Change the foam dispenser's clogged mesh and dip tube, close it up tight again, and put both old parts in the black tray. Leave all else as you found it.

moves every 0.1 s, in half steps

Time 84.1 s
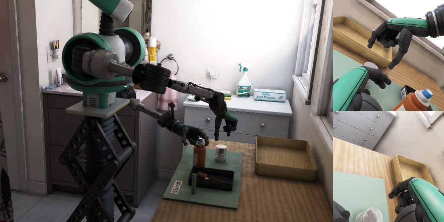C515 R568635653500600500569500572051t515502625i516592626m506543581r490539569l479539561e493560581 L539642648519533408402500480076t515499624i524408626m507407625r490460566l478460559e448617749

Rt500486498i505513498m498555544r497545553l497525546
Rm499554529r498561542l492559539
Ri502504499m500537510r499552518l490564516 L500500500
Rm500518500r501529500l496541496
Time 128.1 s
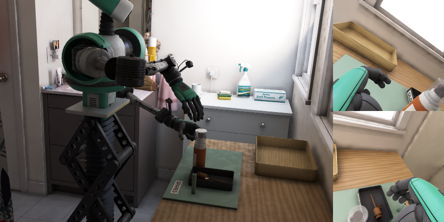C515 R531602620521597515559500419076t515501624i521593626m504592625r488593622l472594607e475550555 L536640659519532407402500480080t514501624i524406625m506405625r490460566l478461560e444611758

L498500499
hold
hold
hold
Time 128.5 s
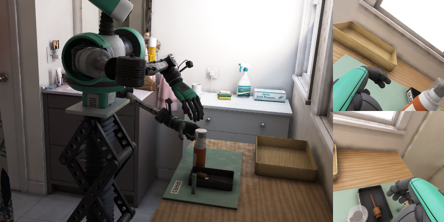C515 R531602620521597515559500419076t515501624i521593626m504592625r488593622l472594607e475550555 L535640659519532407402500480080t514501624i524406625m506405625r490460566l478461560e444611758

hold
hold
hold
hold
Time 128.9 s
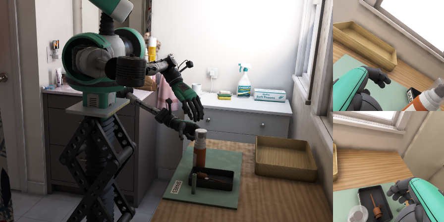C515 R531602620521597515559500419076t515501624i521593626m504592625r488593622l472594607e475550555 L536640659519532407402500480080t514501624i524406625m506405625r490460566l478461560e444611758

hold
hold
hold
hold
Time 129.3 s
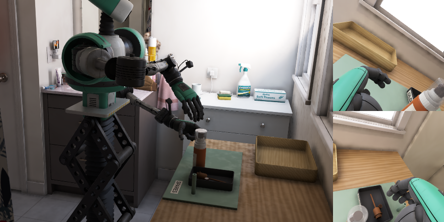C515 R531602620521597515559500419076t515501624i521593626m504592625r488593622l472594607e475550555 L535640659519532407402500480080t514501624i524406625m506405625r490460566l478461560e444611758

done
